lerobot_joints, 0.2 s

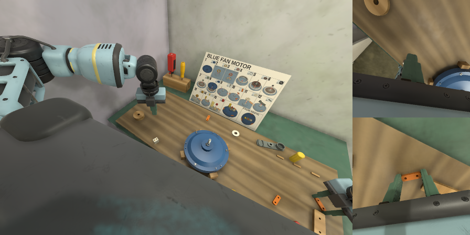R joints 88 70 -100 105 -101 69 -82, 396 -407 31, -1 0 -100, -87 -49 1, 39. L joints 112 60 -109 115 90 -79 82, 409 304 149, -1 1 -100, 48 -88 -1, 0. Torso joints 497. Base. Camera 109 35 577, 57 30 -77, 46 -89 0
{"right_j1.pos": 87.6, "right_j2.pos": 70.4, "right_j3.pos": -100.0, "right_j4.pos": 105.0, "right_j5.pos": -101.2, "right_j6.pos": 68.6, "right_j7.pos": -82.0, "right_grip.pos": 36, "left_j1.pos": 111.9, "left_j2.pos": 60.5, "left_j3.pos": -109.0, "left_j4.pos": 115.2, "left_j5.pos": 89.7, "left_j6.pos": -79.0, "left_j7.pos": 82.4, "left_grip.pos": 0, "t1.pos": 497.0, "forward.pos": 0.0, "left.pos": 0.0, "turn_left.pos": 0.0}

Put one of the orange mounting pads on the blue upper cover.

{"right_j1.pos": 88.8, "right_j2.pos": 70.6, "right_j3.pos": -99.3, "right_j4.pos": 106.3, "right_j5.pos": -100.7, "right_j6.pos": 70.5, "right_j7.pos": -82.2, "right_grip.pos": 32, "left_j1.pos": 111.9, "left_j2.pos": 60.5, "left_j3.pos": -109.0, "left_j4.pos": 115.2, "left_j5.pos": 89.7, "left_j6.pos": -78.9, "left_j7.pos": 82.4, "left_grip.pos": 1, "t1.pos": 497.0, "forward.pos": 0.0, "left.pos": 0.1, "turn_left.pos": 0.0}
